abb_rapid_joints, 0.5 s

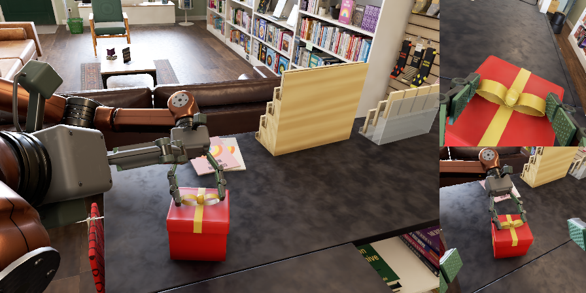R joints 27 63 20 109 -77 87 -45, 491 -288 375, 48 69 -54, 87 -34 35, 138. L joints 54 22 -33 61 -76 70 -71, 634 -96 137, -7 -90 -43, -100 6 2, 92. Torso joints 457. Camera 491 -663 632, 27 81 -52, 95 -30 3
T_ROB_R: MoveAbsJ [27.2,62.8,20.4,109.0,-76.5,87.1,-45.1], vmax, fine, tool0;
T_ROB_R: g_MoveTo 138.0;
T_ROB_L: MoveAbsJ [53.8,22.1,-32.5,60.8,-75.8,70.4,-70.7], vmax, fine, tool0;
T_ROB_L: g_MoveTo 91.7;
Set_torso [457.1];

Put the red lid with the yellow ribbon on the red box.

T_ROB_L: MoveAbsJ [54.2,22.2,-32.7,60.9,-75.8,70.5,-70.0], vmax, fine, tool0;
T_ROB_L: g_MoveTo 85.7;
